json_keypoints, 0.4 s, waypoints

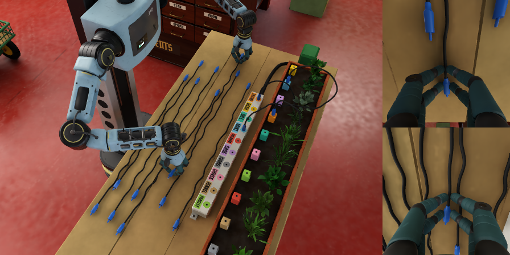R 398 -330 15, 0 1 -100, 100 -3 0, 3, tips 18 -4 131, 19 15 131, -19 14 130, -19 -11 130. L 407 344 16, 0 -1 -100, -100 2 0, 2, tips 19 7 132, 19 -11 132, -19 -11 131, -19 13 131. Base. Camera 753 -911 1202, -26 53 -81, 90 43 0
{"right": {"points": [397.6, -331.4, 135.2, 386.4, -329.4, 15.2, 409.0, -330.0, 15.2], "thumb": [18.3, -3.5, 130.5], "index": [18.6, 15.3, 130.6], "middle": [-18.6, 13.5, 129.9], "ring": [-18.6, -10.8, 129.8]}, "left": {"points": [407.0, 346.2, 136.4, 396.1, 344.7, 16.4, 418.0, 344.3, 16.5], "thumb": [18.6, 7.3, 131.7], "index": [18.6, -10.8, 131.7], "middle": [-18.6, -11.3, 131.0], "ring": [-18.6, 12.6, 130.7]}, "base": [0.0, 0.0, 0.000]}

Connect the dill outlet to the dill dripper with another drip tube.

{"right": {"points": [397.0, -324.4, 175.2, 387.2, -322.5, 55.2, 407.2, -323.0, 55.2], "thumb": [18.4, 8.7, 123.9], "index": [18.6, -4.1, 122.0], "middle": [-18.6, -4.1, 121.4], "ring": [-18.6, 5.7, 121.9]}, "left": {"points": [406.4, 338.6, 176.3, 396.6, 337.2, 56.3, 416.6, 336.8, 56.4], "thumb": [18.6, -8.5, 123.5], "index": [18.6, 11.1, 120.5], "middle": [-18.6, 9.2, 121.2], "ring": [-18.6, -7.7, 121.7]}, "base": [0.2, 0.0, 0.000]}
